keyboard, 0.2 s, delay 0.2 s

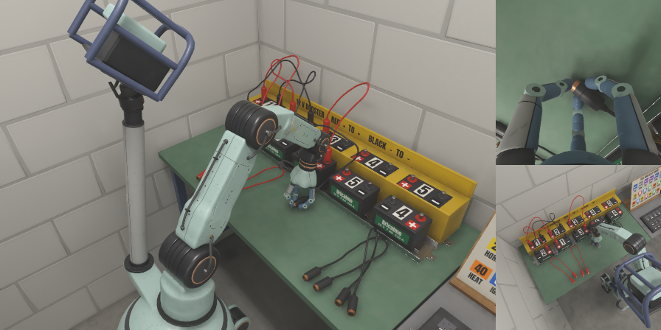R 119 929 986, -23 96 -12, 85 27 46, 23, tips 0 -17 146, 18 10 146, -17 9 146. Base. Camera 949, -3 61 80, 100 5 0

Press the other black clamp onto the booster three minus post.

> a9 r13 s7 q2 x15
